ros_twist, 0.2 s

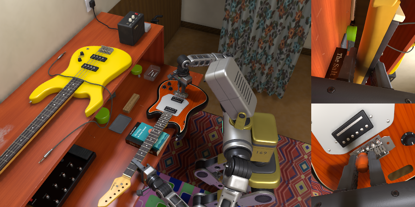R 334 -372 107, 2 5 -100, 77 -64 -2, 18. L 518 145 85, 78 -63 -1, -3 -5 100, 22. Base. Camera 263 916 1368, 12 -67 -73, -99 -15 -3

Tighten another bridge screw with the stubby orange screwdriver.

right_twist: {linear: {x: -0.001, y: -0.001, z: 0.017}, angular: {x: -0.05, y: -0.11, z: 2.18}}
right_gripper: {position: 0.010}
left_twist: {linear: {x: 0.000, y: 0.000, z: 0.000}, angular: {x: 0.00, y: 0.00, z: 0.00}}
left_gripper: {position: 0.000}
cmd_vel: {linear: {x: 0.000, y: 0.000}, angular: {z: 0.00}}
